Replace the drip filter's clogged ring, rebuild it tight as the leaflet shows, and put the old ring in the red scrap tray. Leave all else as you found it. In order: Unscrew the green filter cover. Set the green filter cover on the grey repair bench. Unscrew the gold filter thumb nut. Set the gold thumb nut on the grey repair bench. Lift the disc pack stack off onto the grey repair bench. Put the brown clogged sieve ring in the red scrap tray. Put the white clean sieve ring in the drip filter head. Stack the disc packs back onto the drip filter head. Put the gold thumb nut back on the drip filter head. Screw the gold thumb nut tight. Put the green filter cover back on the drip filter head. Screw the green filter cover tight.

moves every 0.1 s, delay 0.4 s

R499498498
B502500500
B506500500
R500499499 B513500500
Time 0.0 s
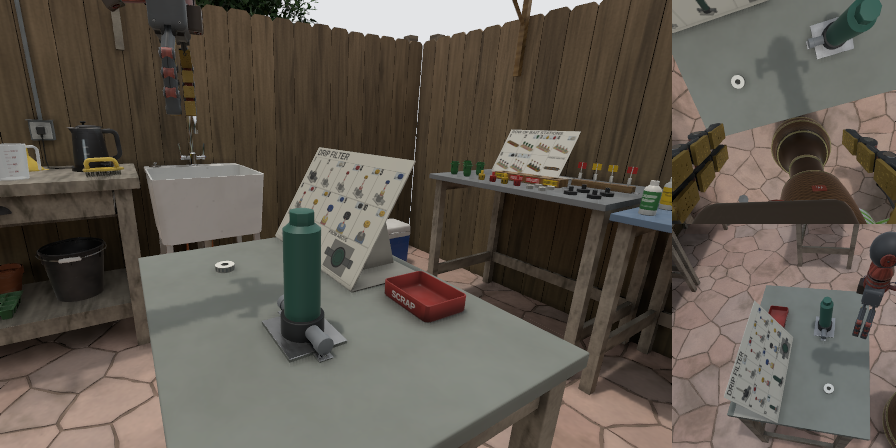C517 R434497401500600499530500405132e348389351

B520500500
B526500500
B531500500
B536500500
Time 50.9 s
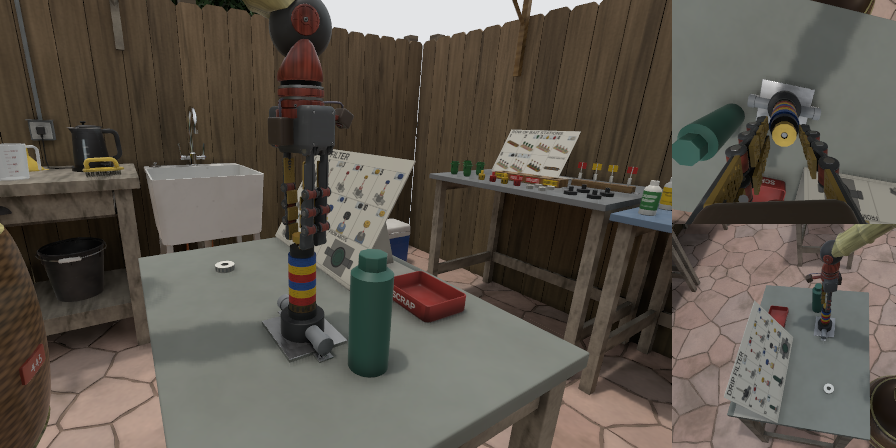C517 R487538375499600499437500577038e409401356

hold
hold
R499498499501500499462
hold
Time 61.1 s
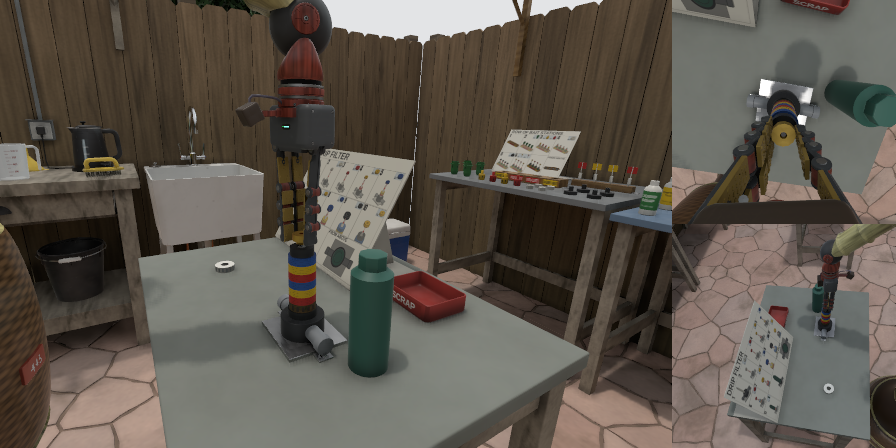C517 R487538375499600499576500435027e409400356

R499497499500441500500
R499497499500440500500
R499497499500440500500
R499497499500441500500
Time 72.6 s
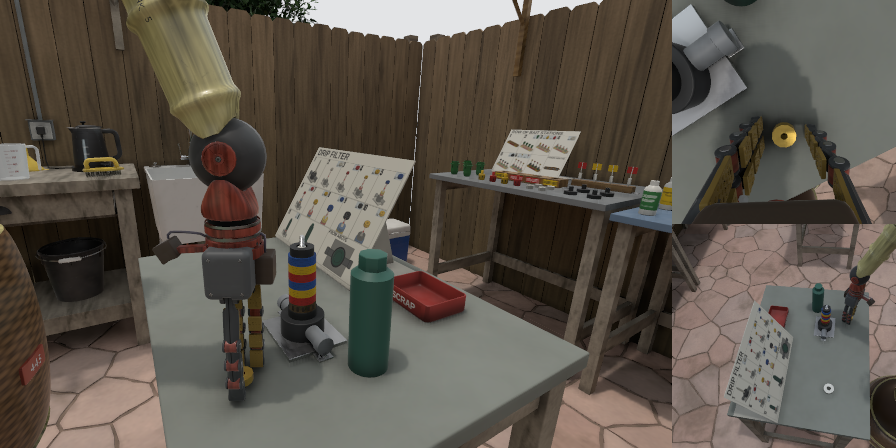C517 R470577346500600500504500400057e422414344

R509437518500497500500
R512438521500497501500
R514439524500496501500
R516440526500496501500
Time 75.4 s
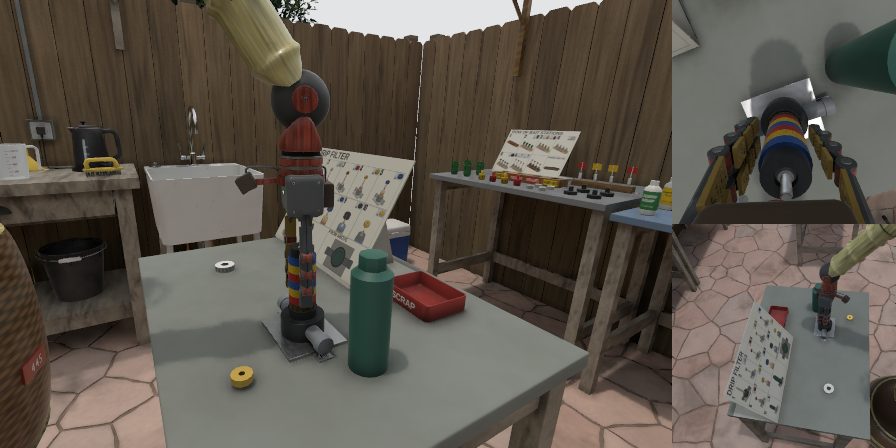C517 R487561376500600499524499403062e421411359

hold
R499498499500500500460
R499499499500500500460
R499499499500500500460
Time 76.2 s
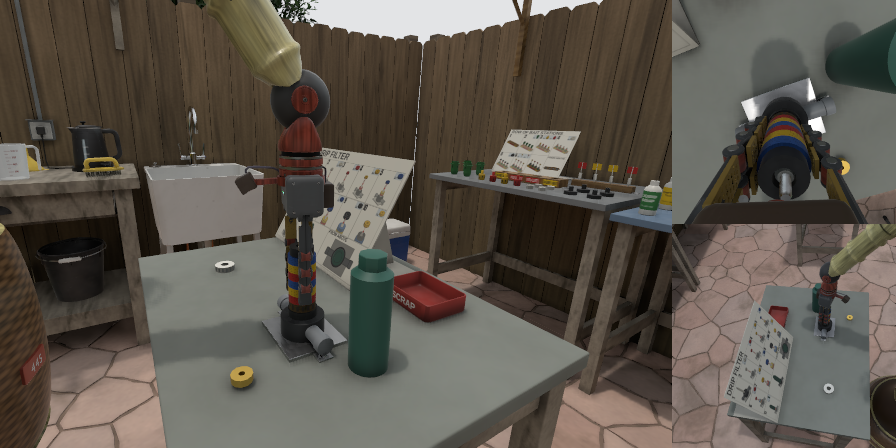C517 R487561376500600500524500403041e420411359

R499492499
R499484499
R500471500
R500462500
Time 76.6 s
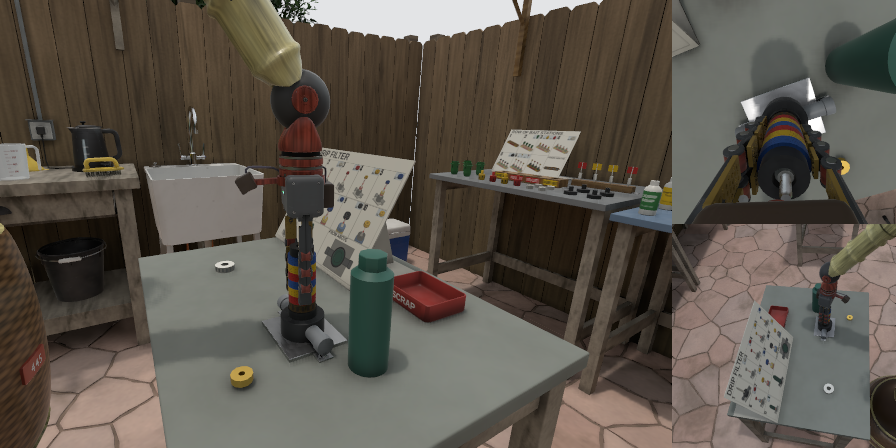C517 R487561376500600500524500403041e421411359

R499455499
R499453499
R499452499
R499453499
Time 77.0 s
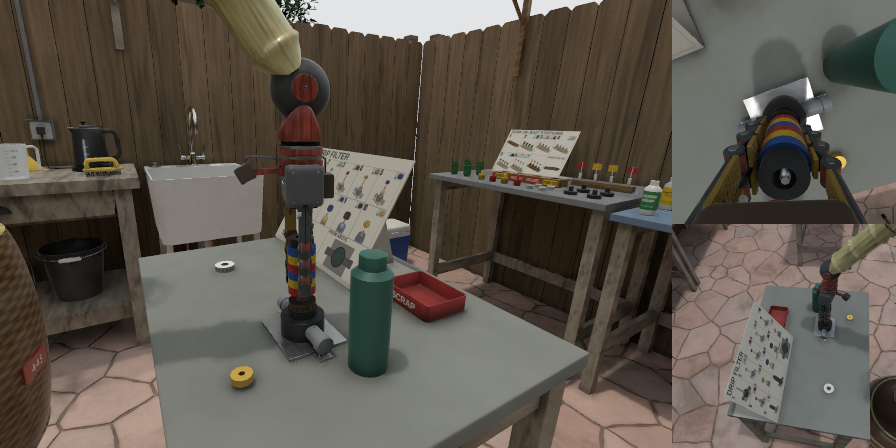C517 R487556376500600500524500403040e418408358

R495460498
R490470496
R482488494
R477504493
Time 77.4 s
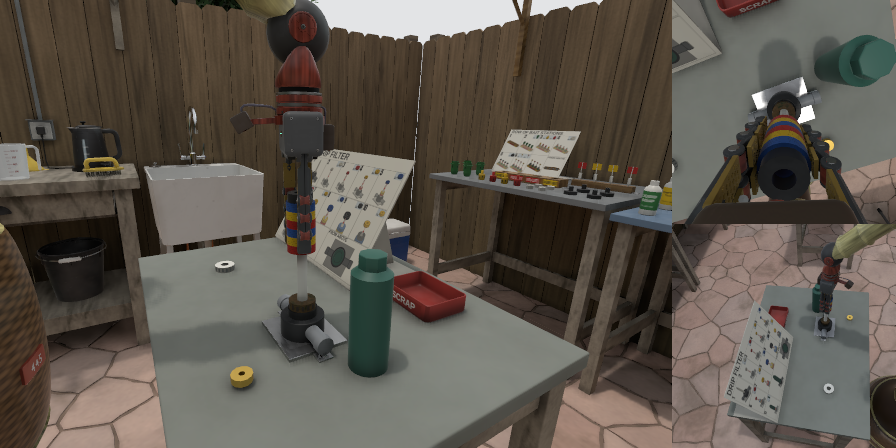C517 R487538376500600500524500403040e408400356

R473521492
R473530491
R474537491
R475539492
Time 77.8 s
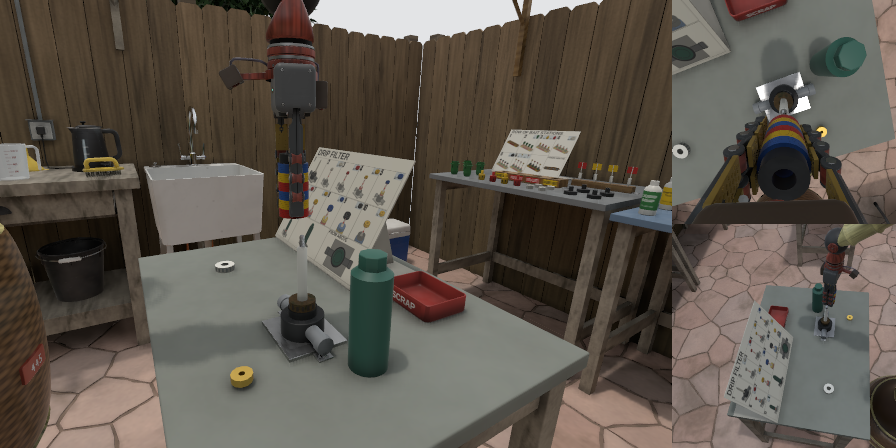C517 R484526375500600500524500403040e400394354

R477540492
R478540493
R480541493
R481541494
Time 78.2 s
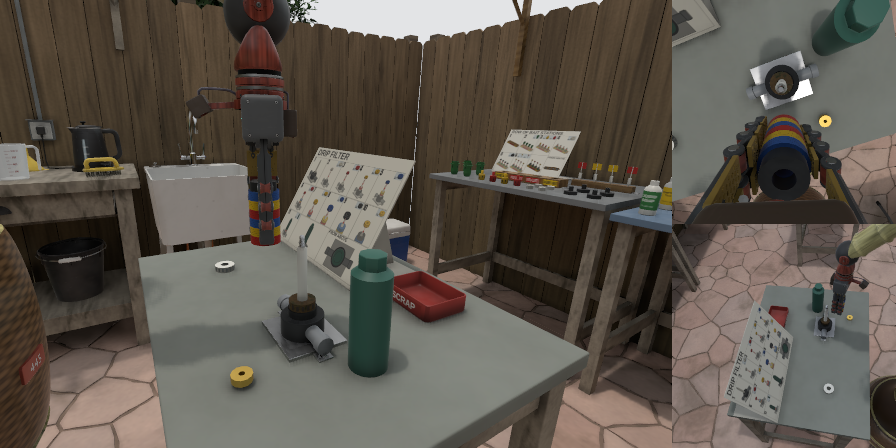C517 R473537372500600500524500403040e399395353

R484539495
R487536496500501500500
R492531497
R495525498
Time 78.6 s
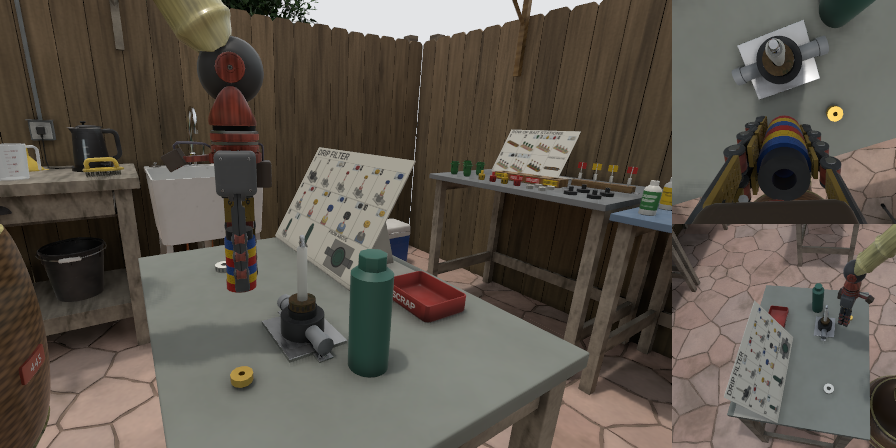C517 R465555369499600499524500403040e404400354

R498518498
R499512499
R499505499
hold
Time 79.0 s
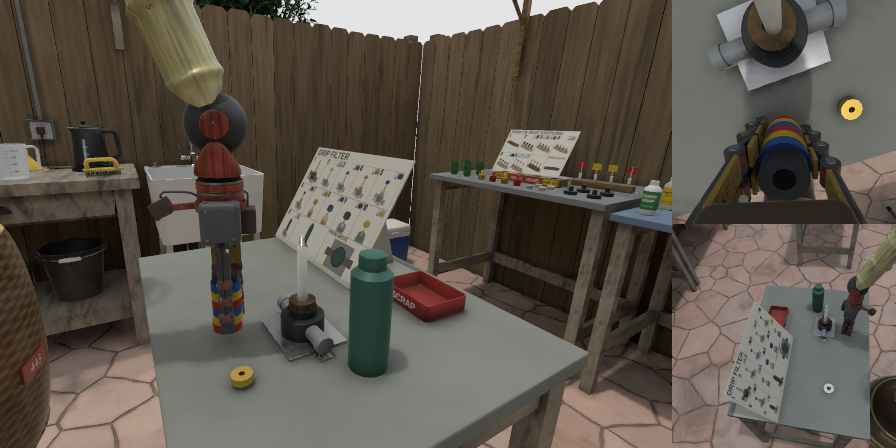C517 R459571368499600499524500403040e412408356

hold
R499500499500500500522
hold
hold
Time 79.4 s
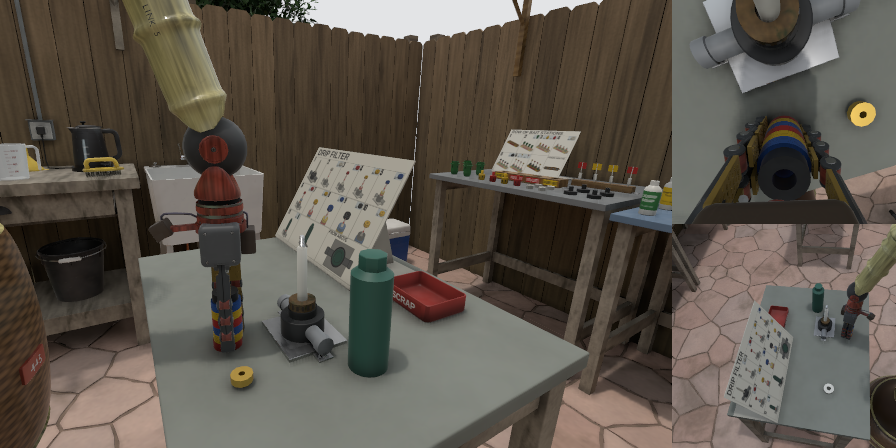C517 R459577368499600500524500403040e416412357

hold
hold
R499496499
R499487499
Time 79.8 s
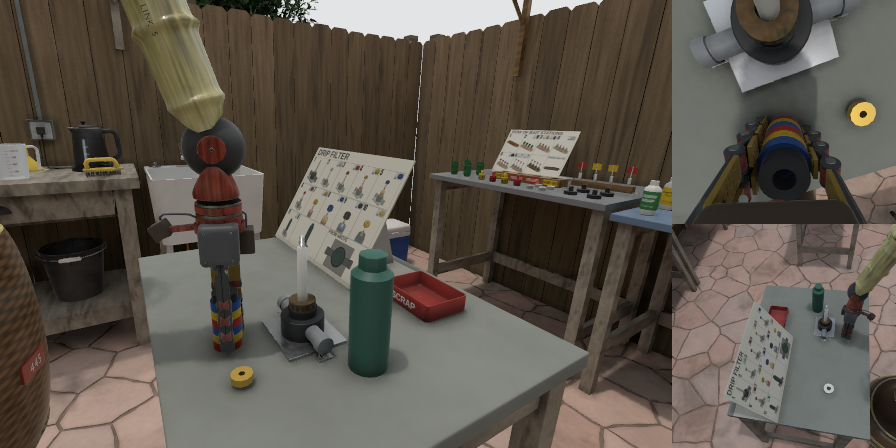C517 R459577368500600500523500403040e416412357

R499476499
R500459500
R500446500
R501437500
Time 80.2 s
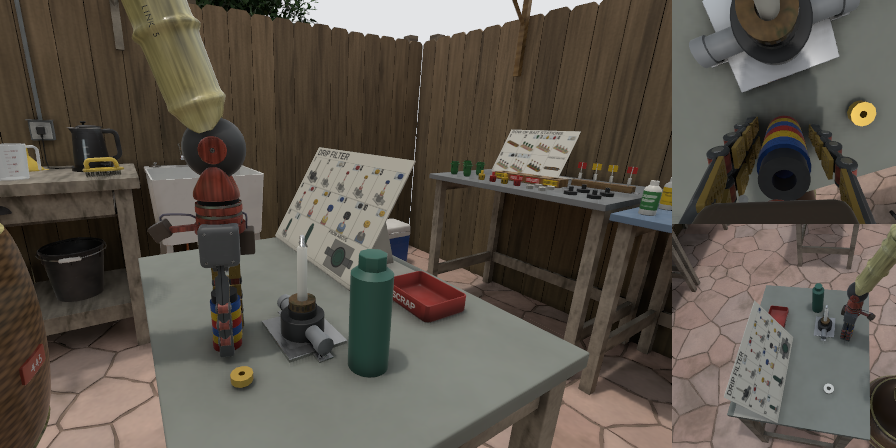C517 R459577367499600500523500403062e416412357

R503434500
R509434501
R515435503
R521438505500499501500
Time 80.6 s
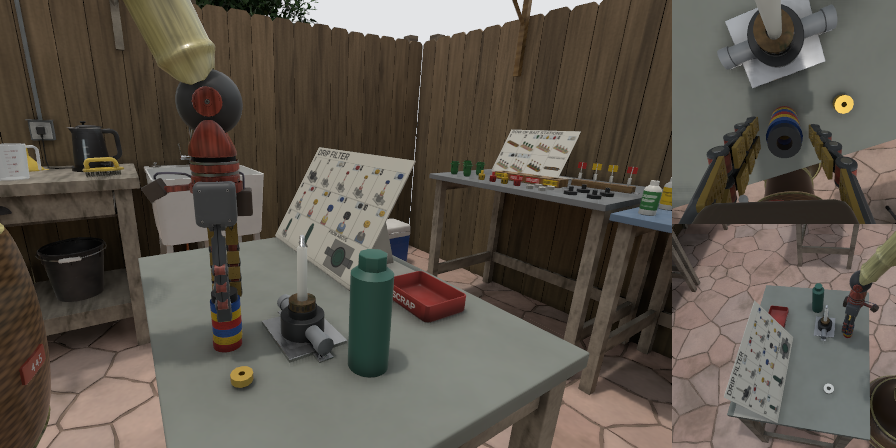C517 R459560368500600500524500403062e406403355

R526440507
R532445509
R537452510
R537472509
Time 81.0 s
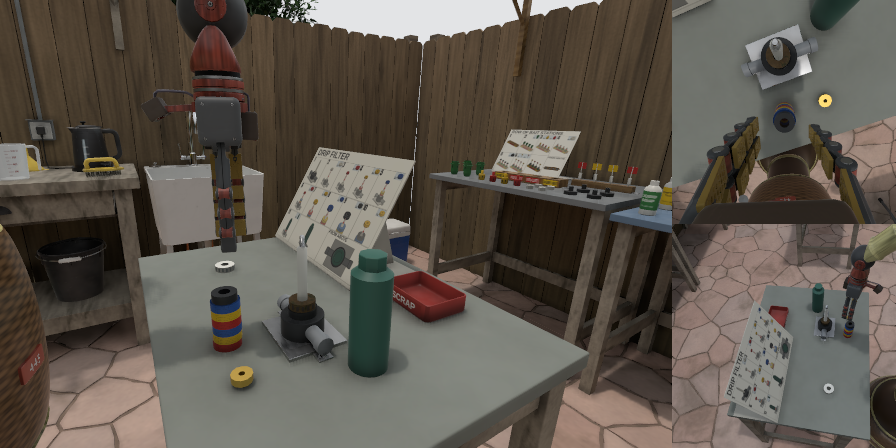C517 R463533369500600500524500403062e390392351

R534495508
R526523507
R519543505
R510557502
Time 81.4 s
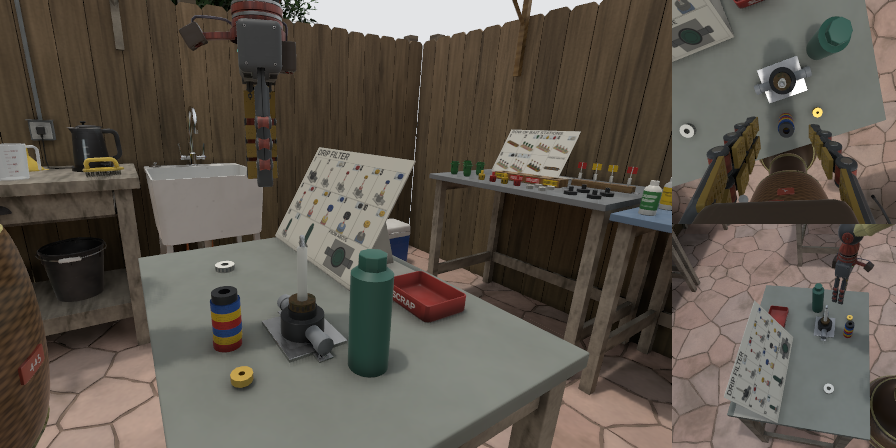C517 R476513373500600500524500403062e388388350

R505561500
R501560499
R499556499
R498549499
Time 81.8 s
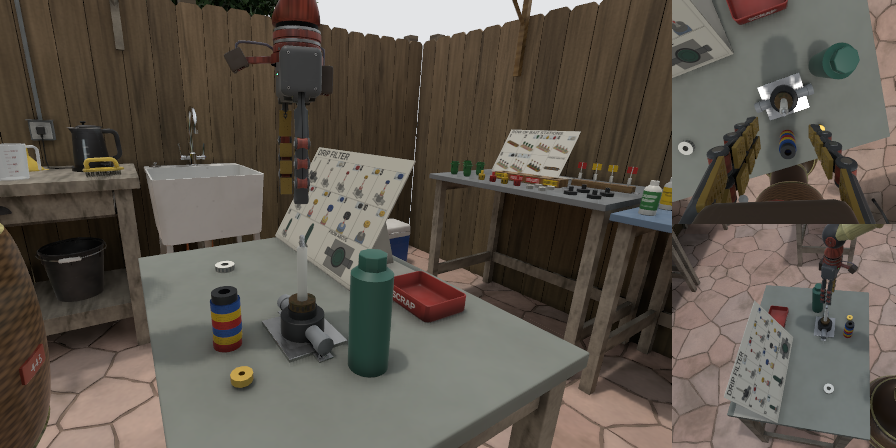C517 R487527376499600499524500403062e404396355

R498542499
R499534499
R499528499
R500520499
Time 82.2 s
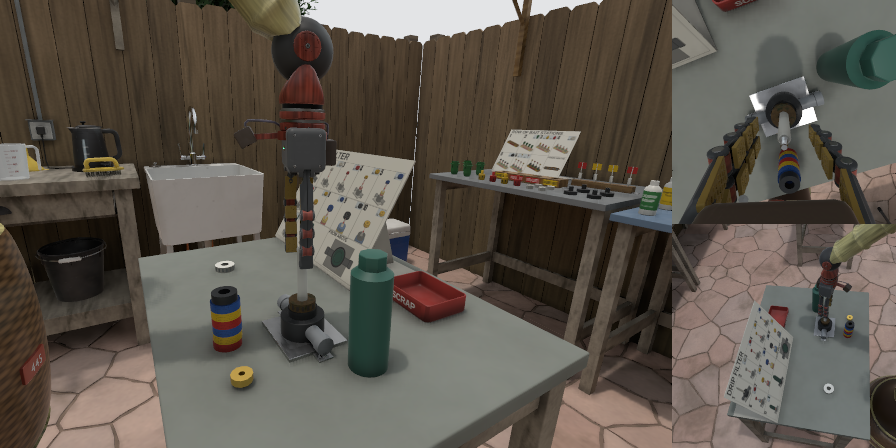C517 R487548376499600499524500403062e413404357

R499513499
R499506499
hold
hold
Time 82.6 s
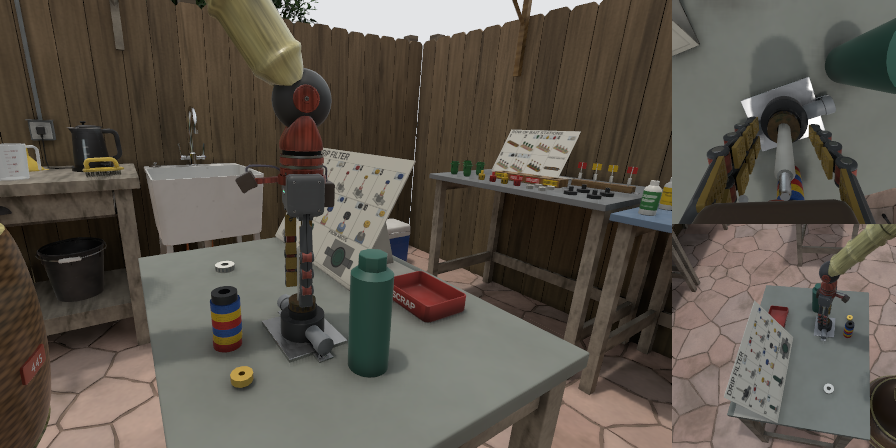C517 R487562376499600499524500403062e420411359

hold
R499498499500500500460
R499498499500500500460
R499499499500500500460
R499499499
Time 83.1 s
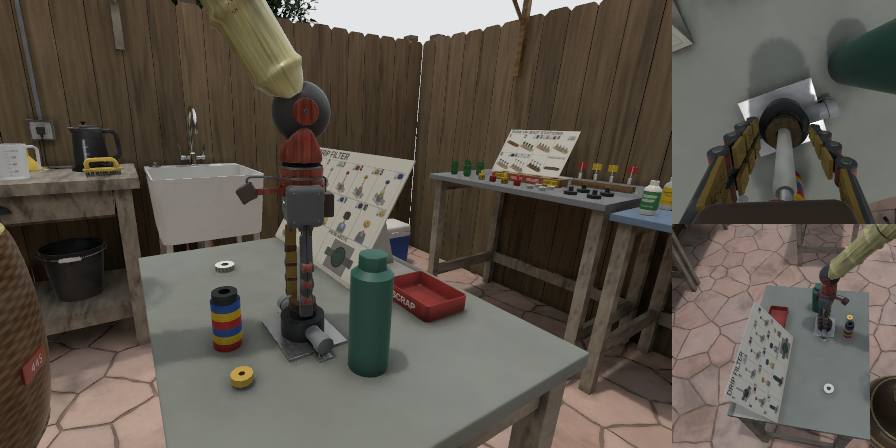C517 R487565376499600500524500403062e422414359

hold
R500498499500500499460
R499498499500500499460
R499498499500500500460
R499498499500500500490
R500499499500500500490
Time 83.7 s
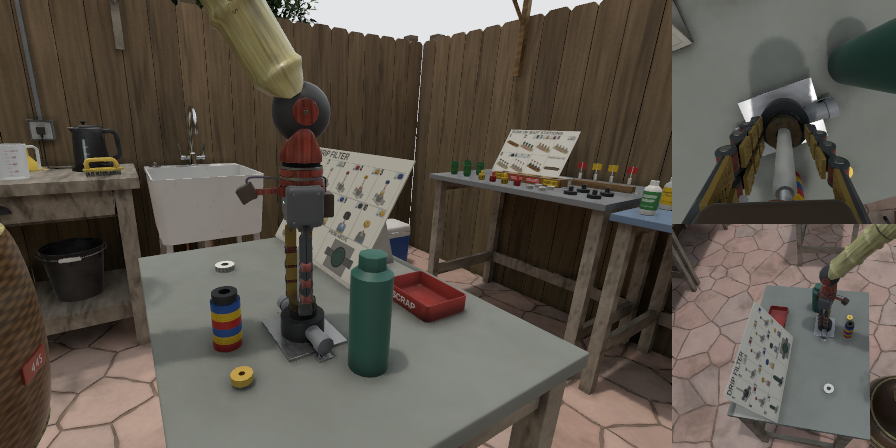C517 R487565376499600499524500403048e422414359

R499499499501500500490
hold
R499492499500500500500
R499482499
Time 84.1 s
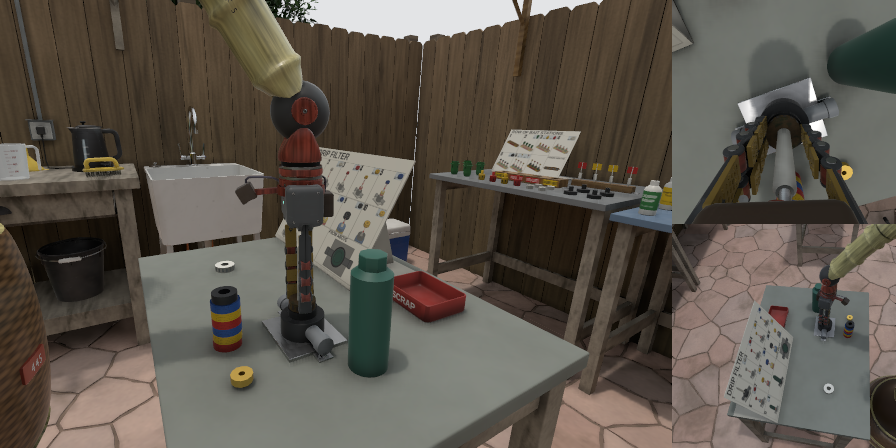C517 R487565376500600499524499403041e422413359

R499466500
R499450499
R499437499
R500432499
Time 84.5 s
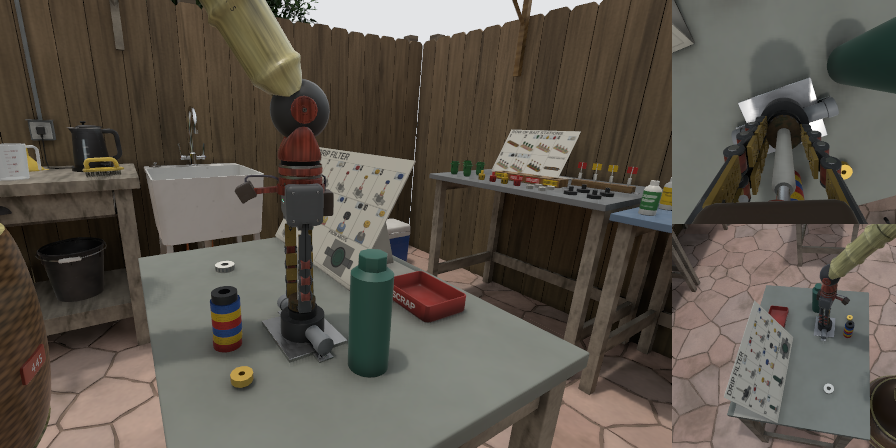C517 R487563376500600500524500403040e422413359

R502433501500499501500
R507434503500497501500
R517442507500496501500
R528456512500495501500
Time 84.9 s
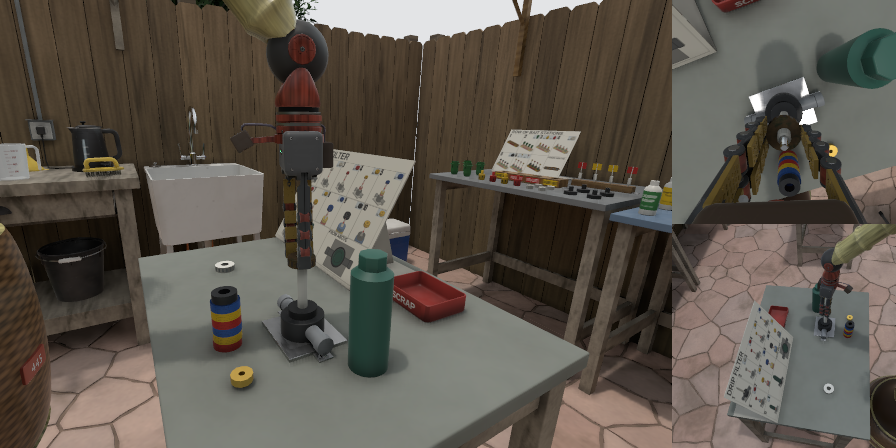C517 R487543376501600500524500403040e412404357

R540477518500495501500
R551496524500495500500
R555514527500495500500
R554526526500495499500
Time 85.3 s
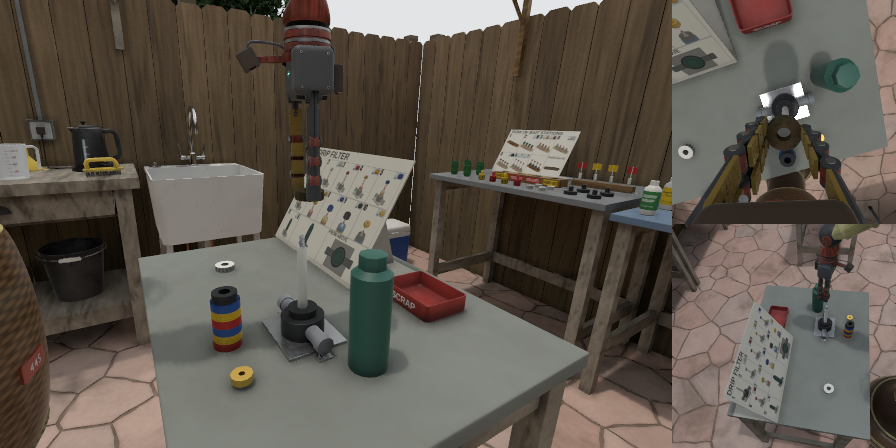C517 R493516378500600500529500404040e404396355

R551534524501495499500
R548538523501495498500
R546543522501495498500
R544547521501495498500
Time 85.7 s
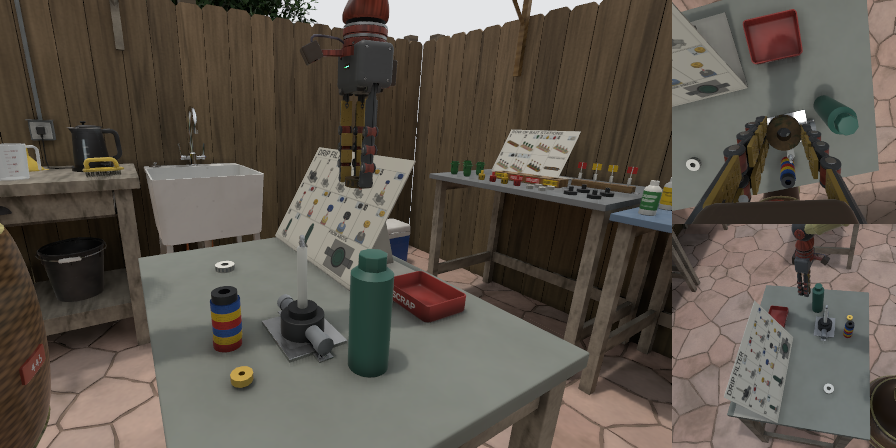C517 R512518387498600499535500406040e417404360

R540550519501495498500
R535552516501495498500
R525546511500495498500
R513536506
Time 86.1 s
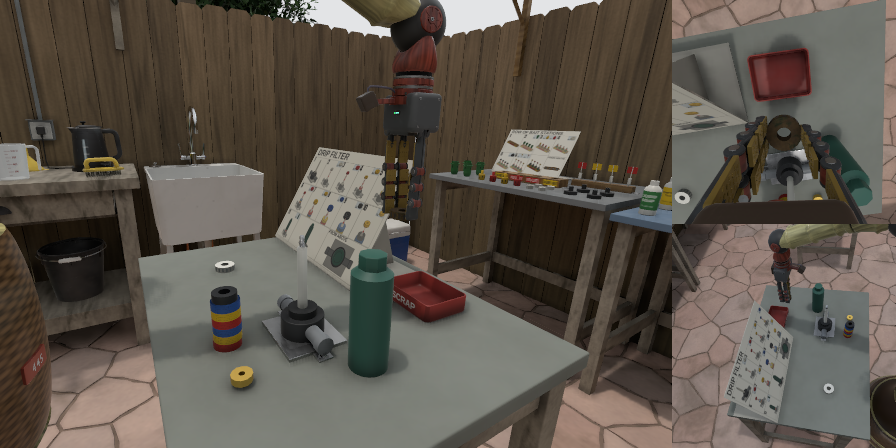C517 R531534397498600499541500409040e435423367

R504521502501498499500
R500509499
Re506509501
R499500499
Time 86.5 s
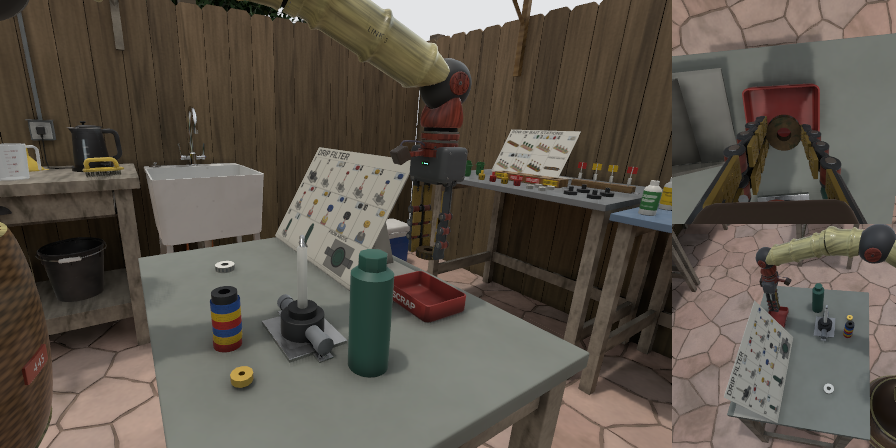C517 R544554403499600499547500412040e448446373

hold
hold
hold
hold
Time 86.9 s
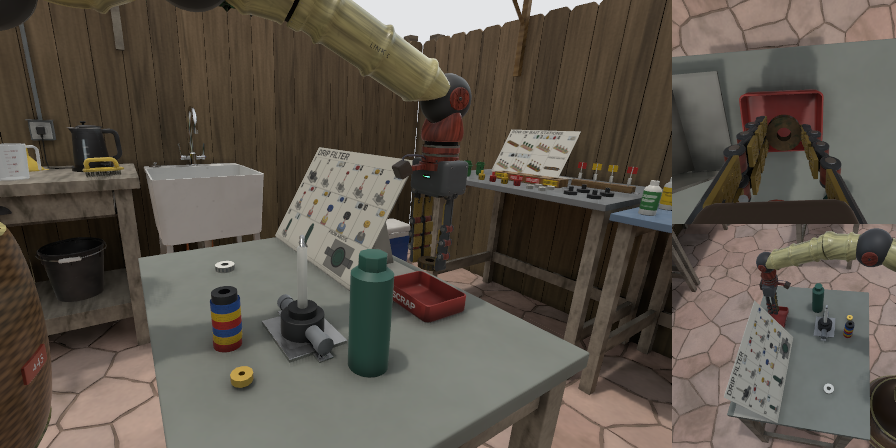C517 R545558403500600500548500412040e450450373

R498497498
R498497497
hold
R499498498
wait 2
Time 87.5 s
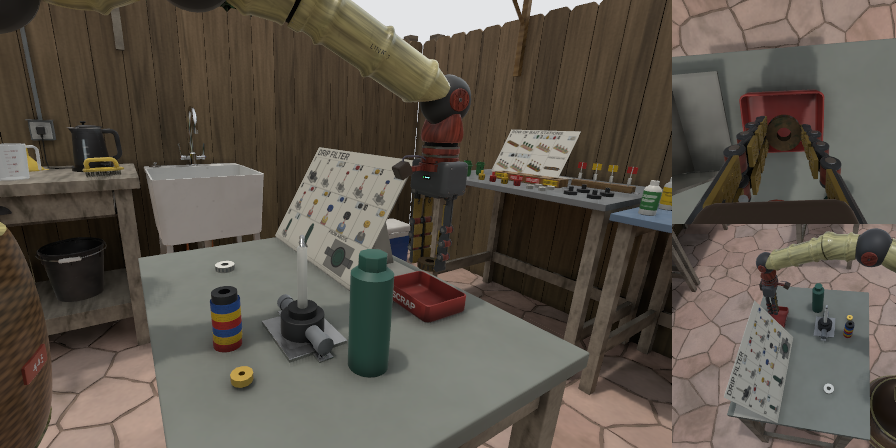C517 R545559403499600500548500412040e450450373

R497507499
R496516499
R495526499
R496529499500500499500
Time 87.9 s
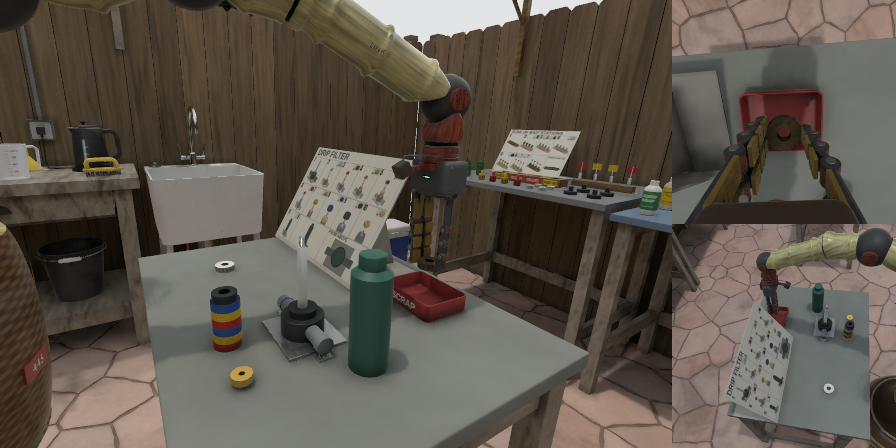C517 R545558403499600500548500412040e450450373

R496528498
R498522498
R499514499
R498511499
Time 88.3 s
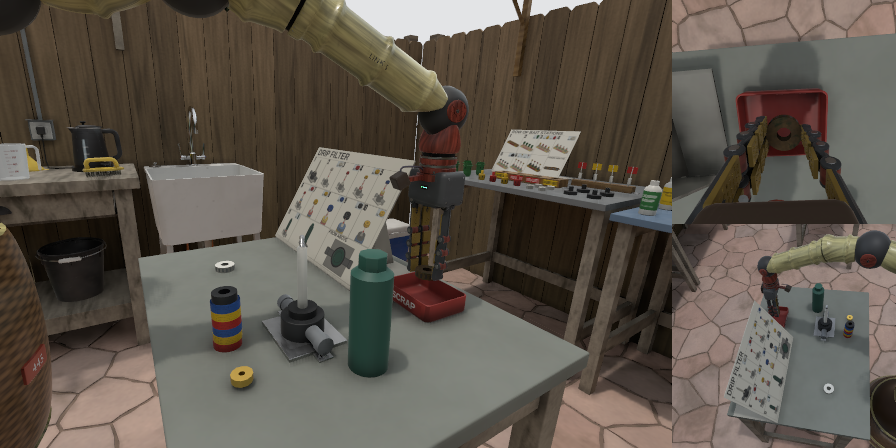C517 R544564403499600500548500412040e451453374

R499505499
hold
hold
hold
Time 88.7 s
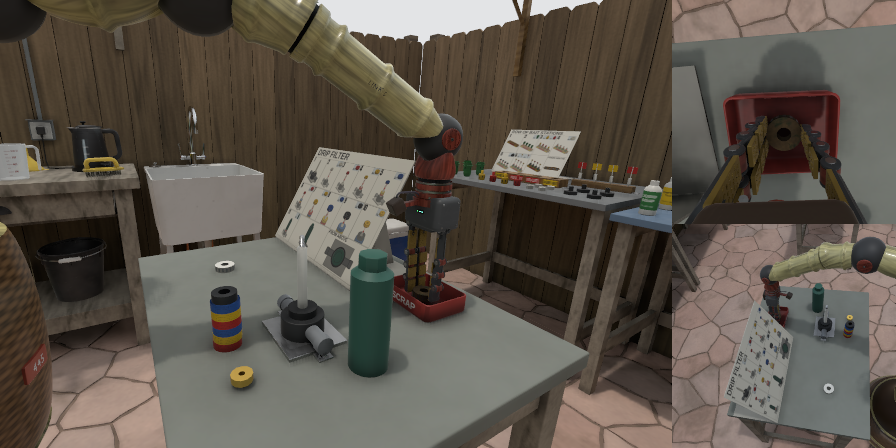C517 R543575403500600500548500412040e452458374

R499498499500500500514
hold
hold
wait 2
R499496498
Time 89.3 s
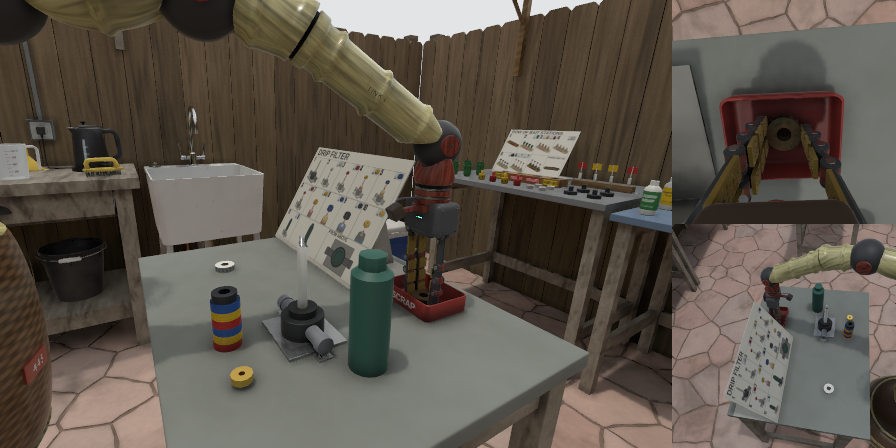C517 R543576403500600500548500412040e453459374

R499488498
R498477499
R498460499500498500500
R496447499500497500500
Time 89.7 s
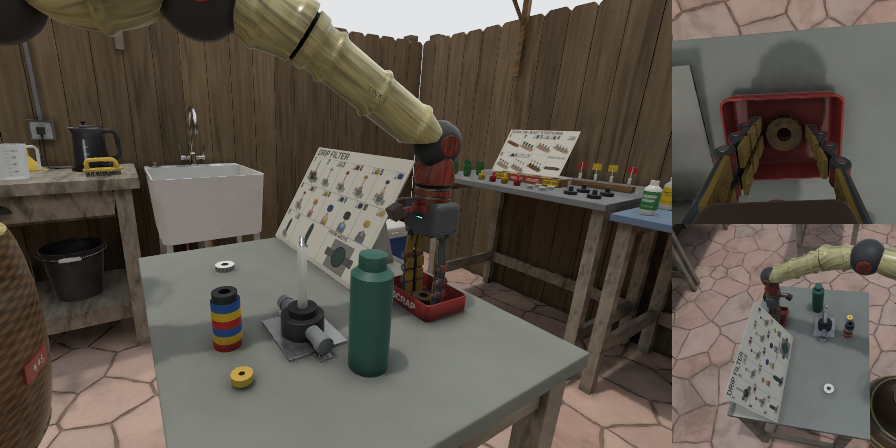C517 R543577403500600500548500412054e453459374

R494438501500497500500
R489436502500497501500
R484437504500496501500
R478439506500496500500
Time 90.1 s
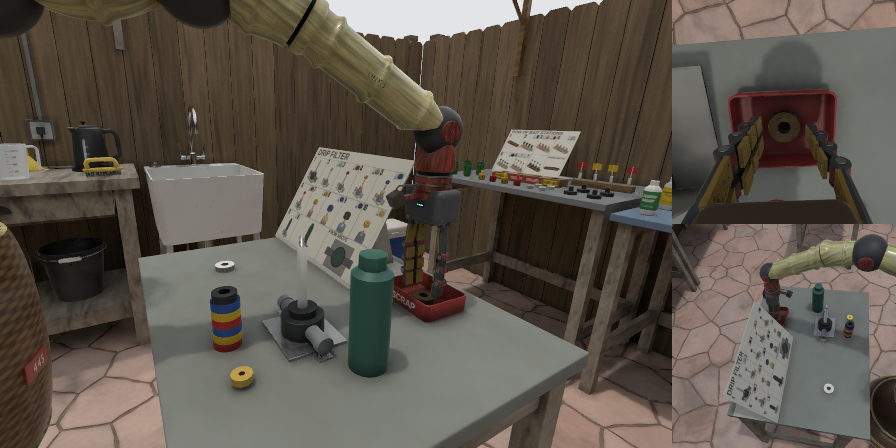C517 R543569403500600500549500413054e451453374

R470443509500496500500
R464446511500496501500
R457452513500496501500
R452459515500497501500
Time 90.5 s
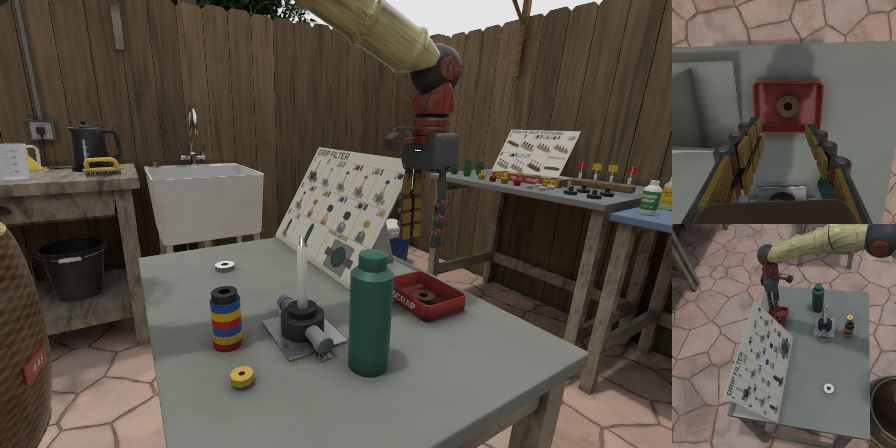C517 R539544404500600500553500415054e444437373

R447467516500497501500
R445472517500496501500
R442480518500496502500
R439487519500496502500
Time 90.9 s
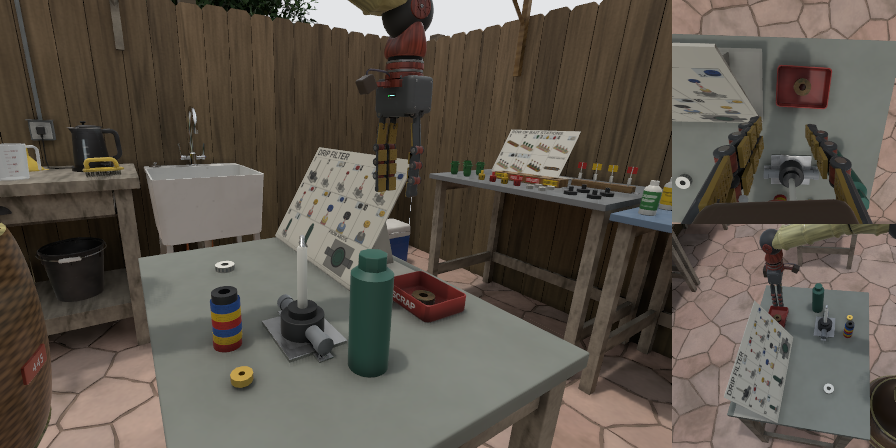C517 R526523409501600500558499418054e431419372

R438495519500497501500
R438500519500497501500
R439506518500496501500
R441512518500496502500
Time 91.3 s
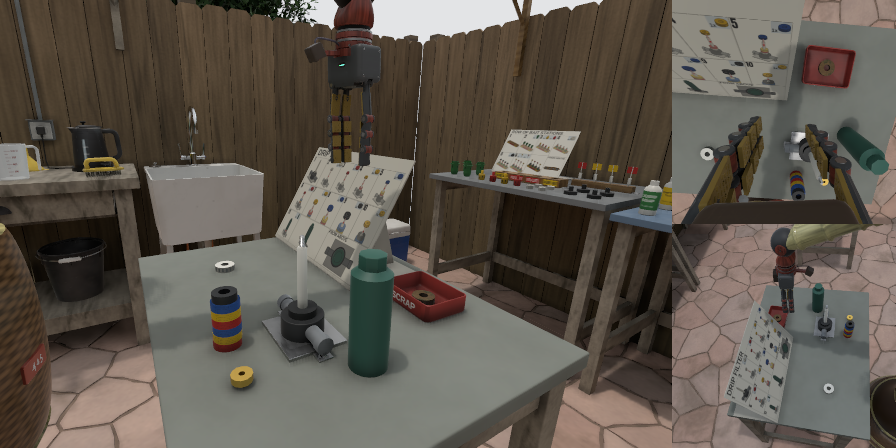C517 R504511416501600500562499421054e414404372

R442519518500496502500
R444524517500496501500
R447530516500496501500
R450534515501497501500
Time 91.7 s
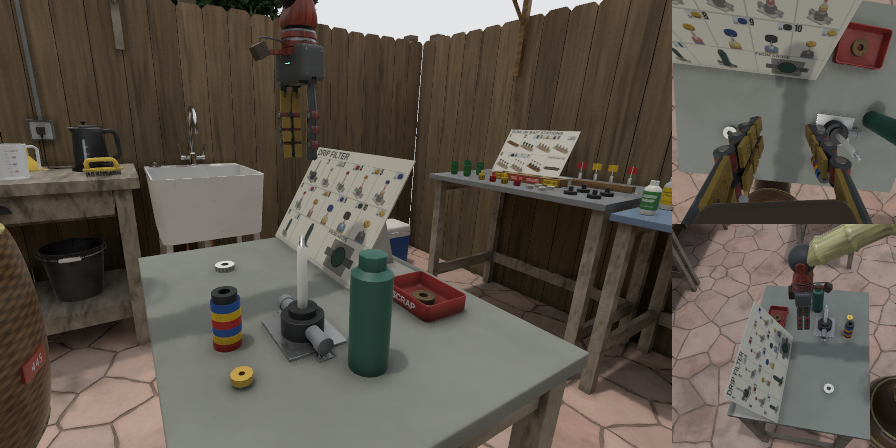C517 R480511424501600500566499425054e399396372

R454540513501497501500
R459544512501496501500
R465550510501496501500
R472554508501496500500
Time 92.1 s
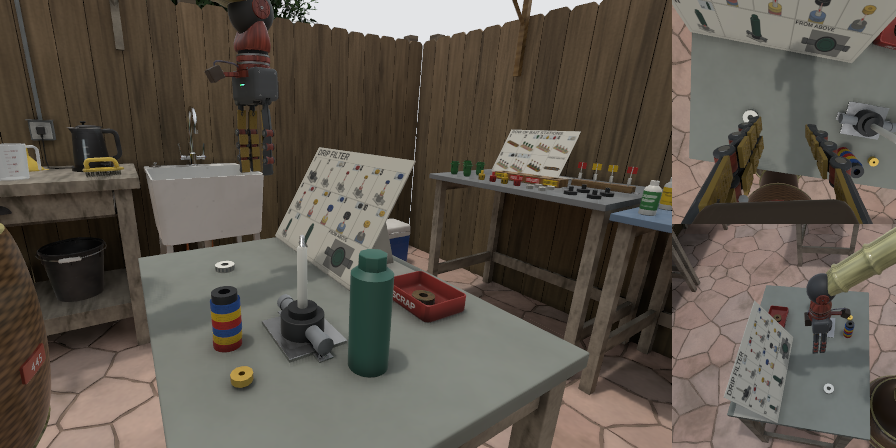C517 R455523433500600499570499429054e389394376

R480555505501497500500
R486552502501497500500
R492541501501497500500
R496527500
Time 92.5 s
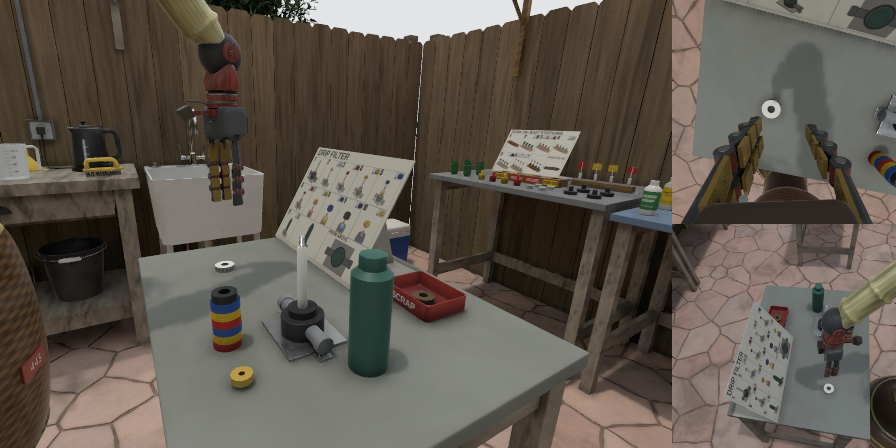C517 R441540437500600499573500432054e388398381

R499512499501499500500
hold
hold
R500498499
